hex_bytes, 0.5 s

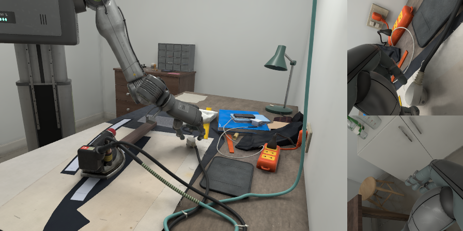R -940 184 291, 71 39 -58, -70 41 -58, 114, tips 18 -13 147, 25 124 148, 5 125 149, -15 125 145, -33 123 122. L 78 332 790, 17 86 48, -97 8 21, 28, tips 18 -24 148, 18 -88 149, 7 -52 89, -12 -48 79, -26 -46 71. Camera 375, 1 30 95, 100 -4 0

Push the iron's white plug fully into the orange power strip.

80080080080080080000080080080080080080080080080080080080080080080080C80185A7F4801802C02800800800800800800800800800800800800800800800
